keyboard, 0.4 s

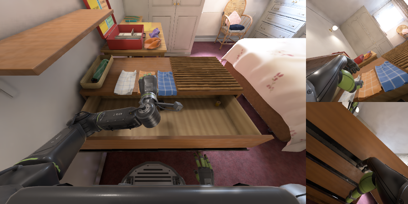R 251 692 116, 0 64 76, 0 -76 64, 96, tips 15 -12 123, 20 93 127, 4 108 125, -10 89 125, -28 105 102. L -1 337 393, 3 69 72, 6 72 -69, 30, tips 15 -25 124, 21 -69 125, 4 -69 125, -13 -70 122, -27 -71 109. Base. Head 0 50. Camera 1153, 0 76 64, 100 0 0

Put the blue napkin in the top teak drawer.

R> d4 r13 s13 index 1 13 -3 ring -2 20 -3 L> w1 x1 B 0 0 0.1
